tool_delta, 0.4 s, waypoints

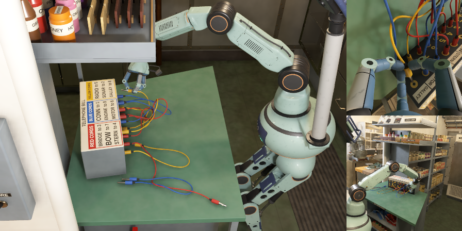R -159 1024 1340, -23 80 -55, -61 -56 -56, 6, tips 0 -8 130, 10 11 133, -10 -2 129. Base. Camera 1112, 1 65 76, 100 -2 0

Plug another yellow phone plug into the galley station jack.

R495504504499500500494t500509494i484486486m515499491 B500500500
